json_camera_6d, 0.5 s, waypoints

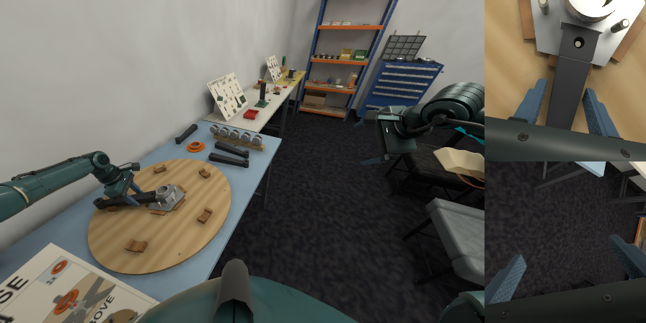R 366 -56 489, -2 20 98, -3 -98 20, 110. L -427 149 659, 24 71 66, 19 63 -75, 48. Base. Camera 580, 0 -77 -64
{"right": {"position": [0.366, -0.056, 0.489], "rotation": [-0.999, 0.020, -0.028, -0.025, -0.979, 0.200], "gripper": 0.110}, "left": {"position": [-0.427, 0.149, 0.659], "rotation": [0.953, -0.304, -0.018, 0.188, 0.635, -0.749], "gripper": 0.048}, "base": [0.000, 0.000, 0.000]}

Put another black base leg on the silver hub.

{"right": {"position": [0.366, -0.056, 0.489], "rotation": [-0.999, 0.020, -0.028, -0.025, -0.979, 0.200], "gripper": 0.110}, "left": {"position": [-0.475, 0.138, 0.602], "rotation": [0.940, -0.321, 0.118, 0.308, 0.643, -0.701], "gripper": 0.058}, "base": [0.000, 0.000, 0.000]}
